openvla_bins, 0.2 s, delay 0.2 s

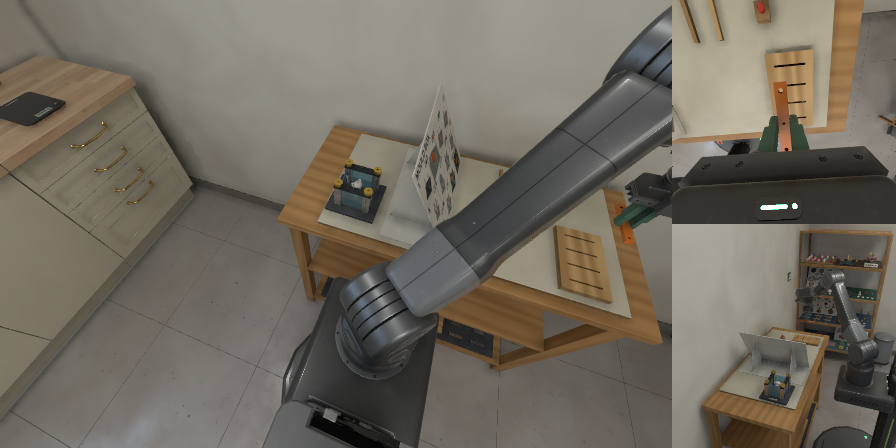R 668 -6 642, 1 56 83, 94 29 -20, 15. Base. Camera 728, 0 -57 -82

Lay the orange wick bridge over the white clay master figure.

91 106 121 128 128 128 0 128 128 128
